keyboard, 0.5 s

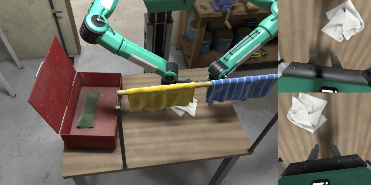R 136 974 756, 1 100 -1, 14 -1 -99, 41. L 356 982 771, 1 100 0, -8 0 100, 42. Base. Camera 1091, 0 77 64, 100 0 0

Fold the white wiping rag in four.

R> a34 s2 L> a36 f31 s6 e16
